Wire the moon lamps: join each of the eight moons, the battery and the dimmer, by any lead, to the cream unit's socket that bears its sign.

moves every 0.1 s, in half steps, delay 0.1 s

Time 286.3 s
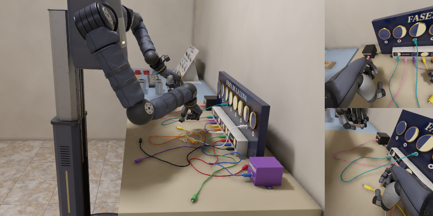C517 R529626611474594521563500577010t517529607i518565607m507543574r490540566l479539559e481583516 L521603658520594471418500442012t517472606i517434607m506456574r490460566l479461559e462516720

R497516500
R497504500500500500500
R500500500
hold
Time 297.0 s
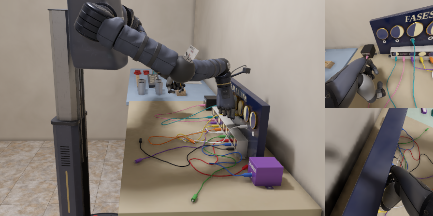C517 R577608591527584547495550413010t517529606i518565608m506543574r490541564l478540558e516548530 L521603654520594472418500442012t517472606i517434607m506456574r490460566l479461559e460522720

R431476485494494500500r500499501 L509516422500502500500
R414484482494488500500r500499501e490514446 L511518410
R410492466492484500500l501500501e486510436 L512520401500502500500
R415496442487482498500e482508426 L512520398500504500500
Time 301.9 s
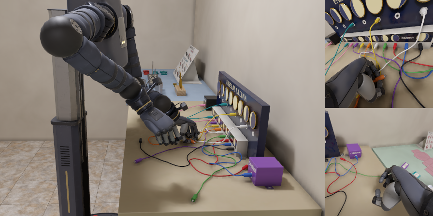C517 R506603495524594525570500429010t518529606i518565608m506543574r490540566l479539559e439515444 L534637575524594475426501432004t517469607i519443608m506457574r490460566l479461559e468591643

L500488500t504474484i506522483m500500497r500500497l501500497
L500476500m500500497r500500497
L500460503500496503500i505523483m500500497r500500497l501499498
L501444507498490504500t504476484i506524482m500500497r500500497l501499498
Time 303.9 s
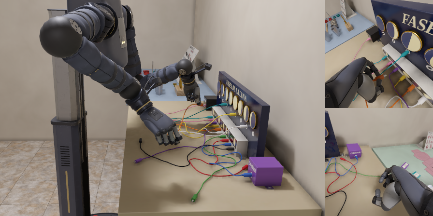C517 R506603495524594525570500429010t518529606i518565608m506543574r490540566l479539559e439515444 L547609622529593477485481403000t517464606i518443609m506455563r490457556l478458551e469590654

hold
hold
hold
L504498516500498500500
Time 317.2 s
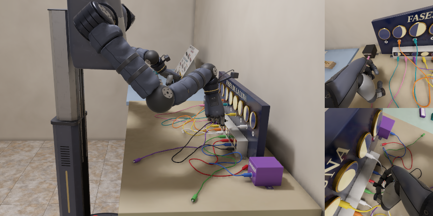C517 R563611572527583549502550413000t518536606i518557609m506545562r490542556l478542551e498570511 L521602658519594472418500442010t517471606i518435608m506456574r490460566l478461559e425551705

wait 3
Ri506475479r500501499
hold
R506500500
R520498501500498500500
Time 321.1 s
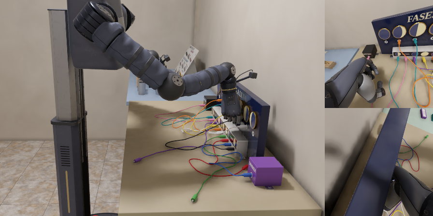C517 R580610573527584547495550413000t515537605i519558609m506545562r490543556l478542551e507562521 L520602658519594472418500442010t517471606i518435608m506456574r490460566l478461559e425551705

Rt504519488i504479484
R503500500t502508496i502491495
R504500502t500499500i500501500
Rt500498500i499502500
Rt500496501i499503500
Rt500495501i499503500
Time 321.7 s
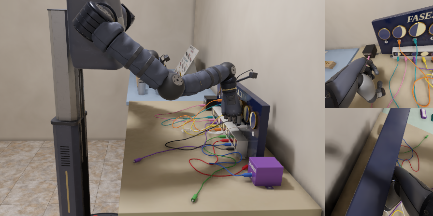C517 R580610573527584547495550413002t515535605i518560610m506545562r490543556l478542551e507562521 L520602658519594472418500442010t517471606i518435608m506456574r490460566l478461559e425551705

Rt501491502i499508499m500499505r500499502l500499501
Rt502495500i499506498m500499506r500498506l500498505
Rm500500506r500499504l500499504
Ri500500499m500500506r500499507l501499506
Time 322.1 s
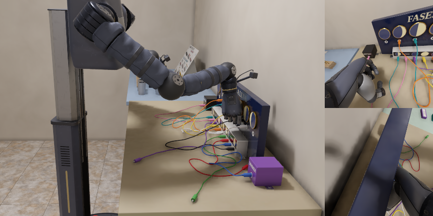C517 R580610573527584547495550413013t516528606i517567608m506544567r490541559l478540554e507562522 L520602658519594472418500442010t517471606i518435608m506456574r490460566l478461559e425551705

Rt501500500m500500505
Rm500499504r500499505l501499504
R499498499l500500502
R492492494
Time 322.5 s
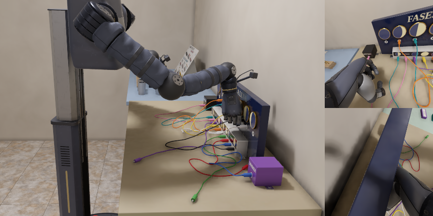C517 R580610573527584547495550413012t517528606i517567608m506543573r490540565l479539559e507562522 L520602658519594472418500442010t517471606i518435608m506456574r490460566l478461559e425551705

R480482491m500500501
R462476489499500499500
R444474487497498500500
R423478485494496500500
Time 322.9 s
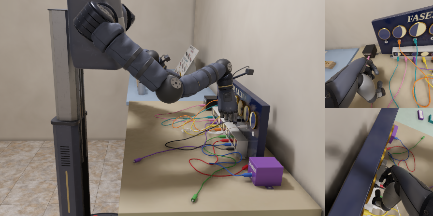C517 R574606571528584546496549413012t517528606i517567608m506543574r490540566l478539559e505563518 L521602658519594472418500442010t517471606i518435608m506456574r490460566l478461559e425551705

R410486480490492498500e467524454
R431496453486490497500e471512440
R463502420484488498500e473500427
R490504399483486497500e476488421
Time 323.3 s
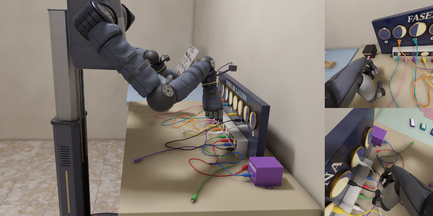C517 R559603563527587541502542409012t517528606i517567608m506543574r490540566l478539559e499568507 L520602658519594472418500442010t517471606i518435608m506456574r490460566l478461559e425551705

R508504391482486495500e477480420
R512508390483486494500e474478423
R512516393483486494500e468478425
R512534401483488494500e465482437
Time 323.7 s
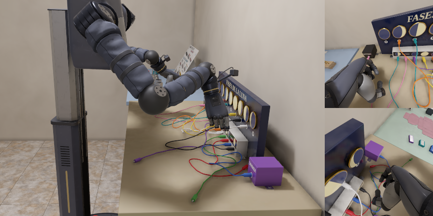C517 R560605538526591532514530405012t517528606i517567608m506543574r490540566l478539559e493564489 L520602658519594472418500442010t517471606i518435608m506456574r490460566l478461559e425551705

R511552410485488492500e463490449
R508566424486488494500e464498462
R509568437489490494500e471502475
R510562452492494494500e481504488
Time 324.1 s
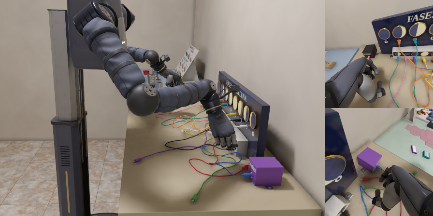C517 R562617520528593524524518405012t517528606i517567608m506543574r490540566l478539559e485562478 L520602658519594472418500442010t517471606i518435608m506456574r490460566l478461559e425551705

R510554466494496497500
R512542481
R512530492499500499500
R507516499
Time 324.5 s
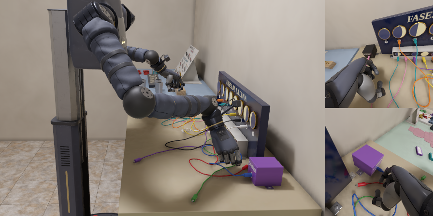C517 R565628513529593522527514405012t517528606i517567608m506543574r490540566l478539559e483563477 L520602658519594472418500442010t517471606i518435608m506456574r490460566l478461559e425551705

R503506500
R500500500
hold
R500500500
R501510501
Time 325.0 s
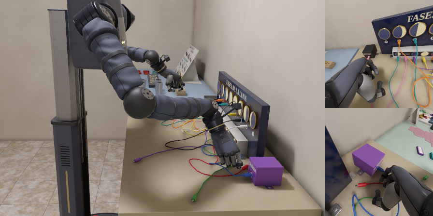C517 R565630513530593522526514405012t517528606i517567608m506543574r490540566l478539559e483564478 L520602658519594472418500442010t517471606i518435608m506456574r490460566l478461559e425551705

R506520503
R506524503
R506522500
R504518502
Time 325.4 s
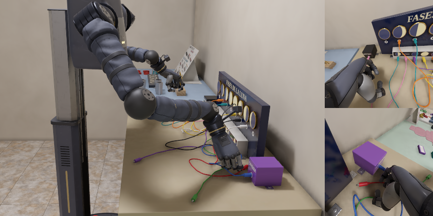C517 R566633513530593522526514405012t517528606i517567608m506543574r490540566l478539559e483565480 L520602658519594472418500442010t517471606i518435608m506456574r490460566l478461559e425551705

R501514501
R500510500
R500506500
R496504498
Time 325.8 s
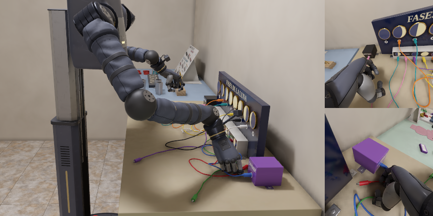C517 R567636513530593522526514405012t517528606i517567608m506543574r490540566l478539559e483567481 L520602658519594472418500442010t517471606i518435608m506456574r490460566l478461559e425551705

R490502498
R482502498
R476502498
R472502499i499500501e486496485
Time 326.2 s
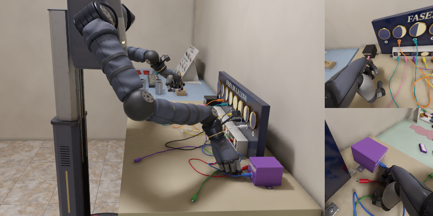C517 R565637513530593522527514405012t517528606i518566607m506543574r490540566l478539559e482567480 L520602658519594472418500442010t517471606i518435608m506456574r490460566l478461559e425551705

R470502501
R470502501
R472502502
R474502502
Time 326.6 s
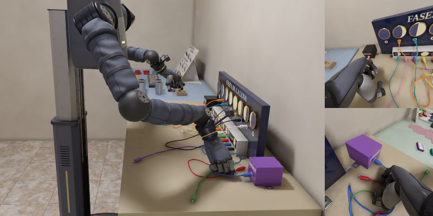C517 R559637513530593522527514405012t517528606i517566607m506543574r490540566l478539559e479566477 L520602658519594472418500442010t517471606i518435608m506456574r490460566l478461559e425551705

R479502501
R484502501
hold
R497494500
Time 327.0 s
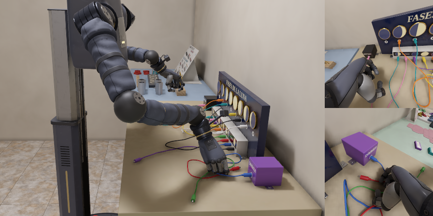C517 R555637513530593522527514405012t517528606i517566608m506543574r490540566l478539559e476567476 L520602658519594472418500442010t517471606i518435608m506456574r490460566l478461559e425551705

R500484500
R506476500499498499500
R510472496496496498500
R520474492489494497500
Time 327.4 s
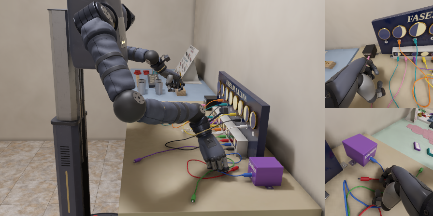C517 R555634514530593522527513405012t517528606i517566608m506543574r490540566l478539559e476566475 L520602658519594472418500442010t517471606i518435608m506456574r490460566l478461559e425551705

R527478491482490495500
R526484492485490495500e518490502
R520490492489492497500e514490500
R511494495e508496500
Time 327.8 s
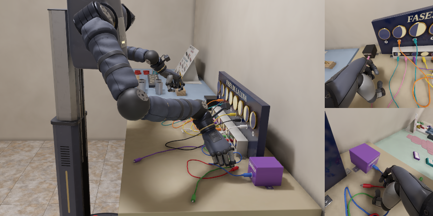C517 R560629512531594514533503406012t517528606i517566608m506543574r490540566l478539559e479564475 L520602658519594472418500442010t517471606i518435608m506456574r490460566l478461559e425551705

hold
R500500500
hold
Ri500499499
R506506503500494500500t500503499i500497498m500500499r500500499
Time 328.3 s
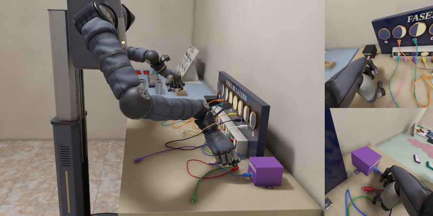C517 R561628511532594512535500406012t517528606i517566608m506543574r490540566l478539559e480563475 L520602658519594472418500442010t517471606i518435608m506456574r490460566l478461559e425551705

R511512506499486499500t500501500i500498500m500501500r500501500
R514516509499480499500t500503499i500497499r500500499
R515518508500478500500t501506498i501494498m500500497r500500497l501500497
R514518506501478499500t500500501i500501500m500500501r500500501l501500500
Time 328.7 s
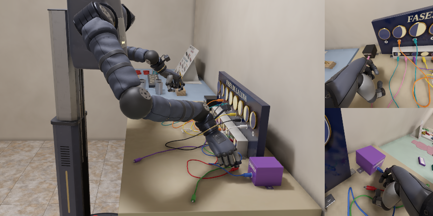C517 R563631512531594514543499410009t517530606i518564607m506544574r490540566l478539559e480563475 L520602658519594472418500442010t517471606i518435608m506456574r490460566l478461559e425551705

R511520506501482499500m500500501r500500501l500500501
R508520506500490500500i499503502
R507518504
R503514503t500499500
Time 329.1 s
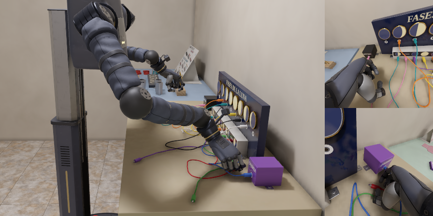C517 R566635514529594519555500416009t517530607i518565608m506544574r490540566l479539559e481564476 L520602658519594472418500442010t517471606i518435608m506456574r490460566l478461559e425551705

R501510501
hold
R500502500
hold
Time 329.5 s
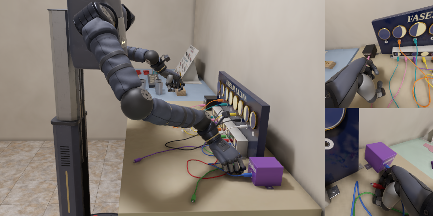C517 R566637514529594519555500416010t517529607i517565608m506544574r490540566l478539560e481565477 L520602658519594472418500442010t517471606i518435608m506456574r490460566l478461559e425551705

hold
Rt500503500i500496500
R499498501t501505500i501494500
Rt500505500
Ri501494500
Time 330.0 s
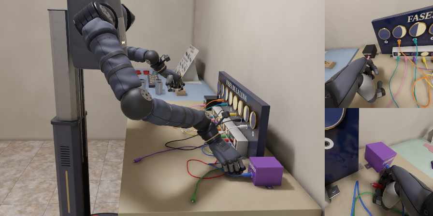C517 R566637514529594519555500416006t517532607i518562608m506544574r490540566l478539560e481565477 L520602658519594472418500442010t517471606i518435608m506456574r490460566l478461559e425551705

Ri501494500
Rt501502498i501494497
R499500501t502514492i503485490m500500497r500500498l501500498
R499498501t503524484i505478482r500500497
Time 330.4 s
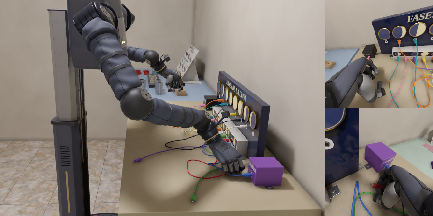C517 R566637514529594519555500416002t517533607i519557609m506544574r490540566l478539560e481565477 L520602658519594472418500442010t517471606i518435608m506456574r490460566l478461559e425551705

R500490500t503526483i505477482m500500497l501500497
R500478500501502501500m500500497r500500497e506488492
R497464506503506503500i506476481m500500497r500500497l500500498e509484492
R497454511504512504500i506475480m500500497r500500497l500500498
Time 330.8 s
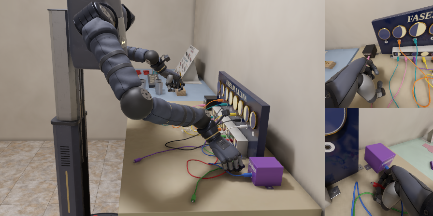C517 R566635514529594519554500416000t518536606i519557609m506544570r490540563l479539557e481564476 L520602658519594472418500442010t517471606i518435608m506456574r490460566l478461559e425551705

R492446521508522506500m500500497r500500497l500500498
R489440532514532509500
R486438541515538510500m500500497r500501497l500501498
R486442546518540510500e529506531
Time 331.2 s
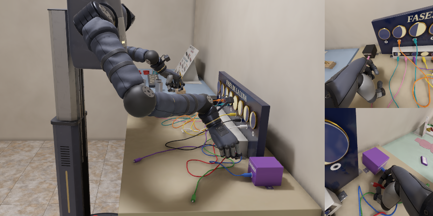C517 R564623519528594520540508409000t518536606i518557609m506544566r491540559l479540554e484562477 L520602658519594472418500442010t517471606i518435608m506456574r490460566l478461559e425551705

R487448548518538508500e529506533
R492454544514532506500m500501498r499501499l500501498
R503468538510524505500
R513484532508518503500
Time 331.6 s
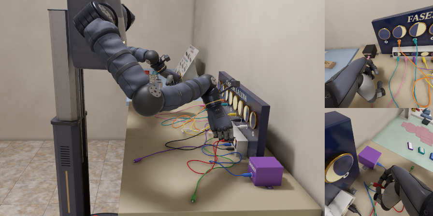C517 R561611529528593524512521403000t518536606i518557609m506544564r490541557l479541552e489564484 L520602658519594472418500442010t517471606i518435608m506456574r490460566l478461559e425551705

R519498518507510502500r500501499
R520508506503504500500
R513508502
hold
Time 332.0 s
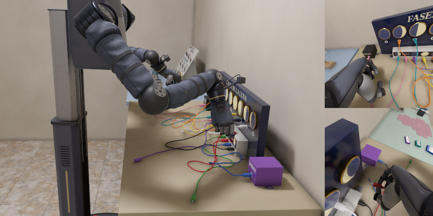C517 R565610533529592526503526404000t518536606i518557609m506545563r490542556l478541551e493565490 L520602658519594472418500442010t517471606i518435608m506456574r490460566l478461559e425551705

hold
hold
hold
hold
R516500499500502500500
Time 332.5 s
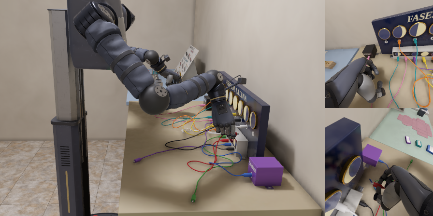C517 R566611533530592526503526403000t518536606i518557609m506545563r490542556l478541551e493565490 L520602658519594472418500442010t517471606i518435608m506456574r490460566l478461559e425551705

R533500500
R542498501500504503500
R544498503
R538498503500502500500
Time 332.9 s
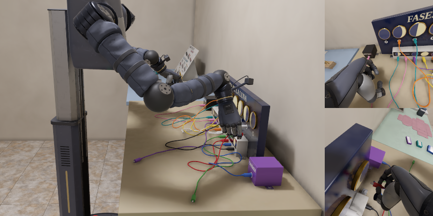C517 R573610533529592525501526403000t518536606i518557609m506545563r490542556l478541551e497564494 L520602658519594472418500442010t517471606i518435608m506456574r490460566l478461559e425551705

R528500501e517488512
R518498499
R513498499
R511500500500502500500
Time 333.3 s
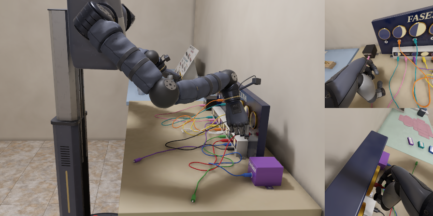C517 R578610534529592525500526403000t518536606i518557609m506545563r490542556l478541551e501561497 L520602658519594472418500442010t517471606i518435608m506456574r490460566l478461559e425551705

R511500503500504500500
R513500502500506500500
R518500502500508503500
R520500501500510503500
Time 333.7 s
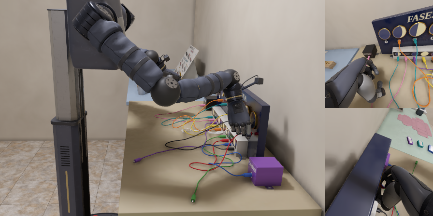C517 R580610534530593524497526403000t517536606i518557609m506545563r490542556l478541551e502561499 L520602658520594472418500442010t517471606i518435608m506456574r490460566l478461559e425551705

R523500501500510503500
R524500499
R527500499500504500500
R528500501
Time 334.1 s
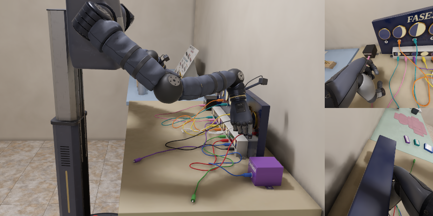C517 R582610534528593522491525404000t514537605i518558610m506545563r490542556l478541551e505560503 L520602658520594472418500442010t517471606i518435608m506456574r490460566l478461559e425551705

hold
R518502499500496497500
R511502498500492497500
R506502497500492497500
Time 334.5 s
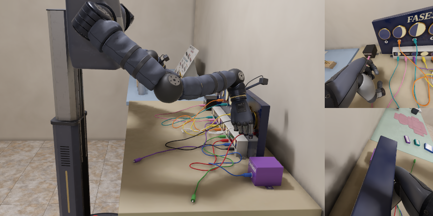C517 R583610534529593522492525404000t513537605i518558610m506545563r490542556l478541551e505559504 L520602658520594472418500442010t517471606i518435608m506456574r490460566l478461559e425551705

R501502499500494497500
hold
hold
hold
R503500500
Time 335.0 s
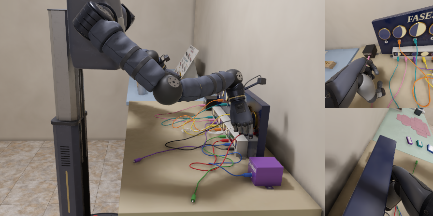C517 R582610534530593523496525403000t514537605i518558610m506545563r490542556l478541551e504560502 L520602658520594472418500442010t517471606i518435608m506456574r490460566l478461559e425551705

hold
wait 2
R500500500
hold
hold
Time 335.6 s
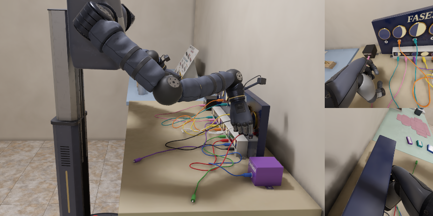C517 R582610534530593523496526403000t515537605i518558610m506545563r490542556l478541551e504560502 L520602658519594472418500442010t517471606i518435608m506456574r490460566l478461559e425551705

hold
R503500500t504517490i504480486r500501500 L495502486500508500500
R504500499t501505498i501493497r500501500 L491506470500520500500
Rt500499500i500501500r500499500 L487508454500532500500
R503500500t500498500i499502500r500499500 L486510442500540500500
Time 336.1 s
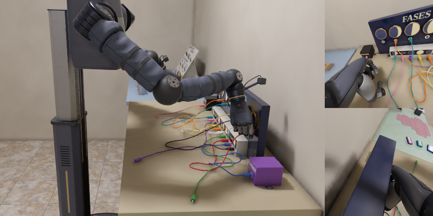C517 R582610534530593523496526403000t515536605i518558610m506545563r490543556l478541551e504560502 L519603655517594471414500448010t517471606i518435608m506456574r490460566l478461559e426550706

R496492498t500497500i500504500 L481514424500546500500e535488519
R483482497t500495500i499505499m500500501 L477514412500550500500
R463476493500498500500t502495501i500506498m500499505r500498503l501498502 L472514403499550501500
R445474491499494501500i500504498m500498507r500499506l500498505 L471514399497546500500
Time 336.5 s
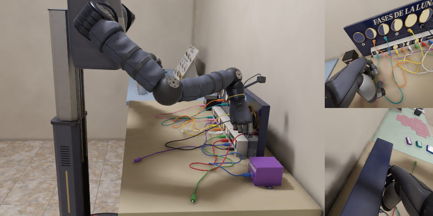C517 R581608534530593523496526403006t514533605i518562610m506545563r490542556l478541551e503560500 L515606639507594467402500480010t517471606i518435608m506456574r490460566l478461559e433549709

R427478489497488500500t502498501i500501499m500499507r500499505l500499504 L471514399499542499500
R411484487493480498500m500500506r500500503l500500503e451508436 L471516399500540500500
R403492476492474497500t501500500r500500502e443502425 L472516397499536501500
R405496463492470497500m500500503r500500502l500500502e433494417 L472516397499534501500
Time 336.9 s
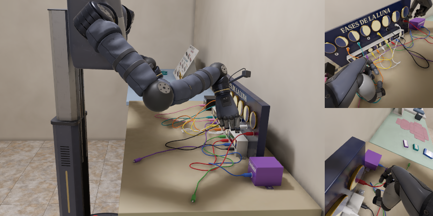C517 R566603532528593523505523403010t516529606i518565608m506543571r490540562l478540556e495563489 L508609617496594467401500513010t517471606i518435608m506456574r490460566l478461559e440560703

R405498452490466498500r500500502e425484411 L471514396500532500500
R410498445489464497500r500500502l500500502e418470410 L472514397499530499500
R411500441490464495500r500500502e409456410 L471514399499528499500
R413500439492464494500r500500502l501500502e404440412 L469516400499524501500
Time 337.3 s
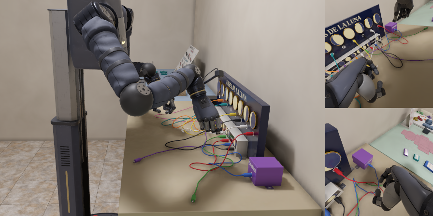C517 R545602522525594523530515406010t517529606i517565608m506543574r490540564l478540558e478559470 L501613594488594468407500536010t517471606i518435608m506456574r490460566l478461559e447575690

R413500439492464494500e401426418 L471516399499522501500
R414500441492466494500e402412428 L472516400500522500500
R418500445493470493500 L472516400500520500500
R425498447495474494500 L471514399500518500500
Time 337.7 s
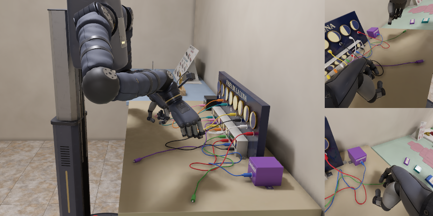C517 R526602508524594523554507416010t517529606i517565608m506543574r490540566l479539559e457543452 L495616572482594471415500553010t517471606i518435608m506456574r490460566l478461559e452586672

R435500454496478496500 L470514401500516500500
R445500462499482496500 L472516403499516501500
R454500469499488496500 L474518411499514501500
R467500476499492499500 L477520420499510499500e509508437
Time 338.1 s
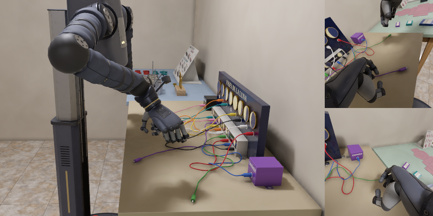C517 R511602498524594524568502427010t517529606i517565608m506543574r490540566l479539559e442522444 L488620549478594474423500564010t517471606i518435608m506456574r490460566l478461559e455592653

R483500488 L481524436499508499500
L483528453
R500500500 L488528470500502500500
L492526486
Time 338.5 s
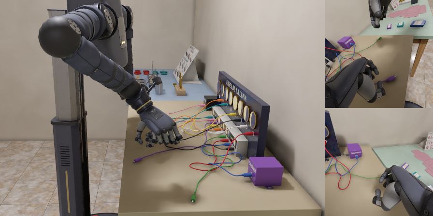C517 R506602495524594525571501430010t517529606i517565608m506543574r490540566l479539559e439515444 L484625535477594475427500568010t517471606i518435608m506456574r490460566l478461559e456593641

hold
L499504501
hold
hold
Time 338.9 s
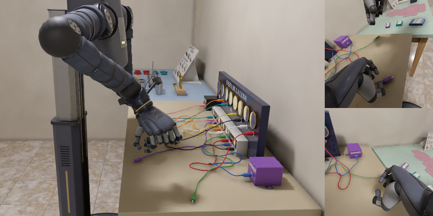C517 R506602495524594525571501429010t517529606i517565608m506543574r490540566l479539559e439515444 L482629533477594475427500569010t517471606i518435608m506456574r490460566l478461559e455593639

L495508494499502501500
L489518488
L488522487
L486524488500502500500
